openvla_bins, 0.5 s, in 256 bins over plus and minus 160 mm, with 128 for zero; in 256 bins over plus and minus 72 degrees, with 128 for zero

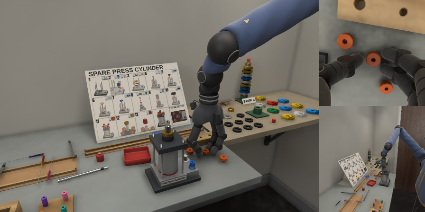R 161 152 724, 3 93 36, 90 -18 41, 28, tips 0 -26 177, 15 25 178, -15 24 178. Base. Camera 1234, -2 -93 -36

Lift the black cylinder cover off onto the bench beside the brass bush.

118 71 98 128 129 128 147 128 102 128 128 153 128 128 153 128 128 128 128
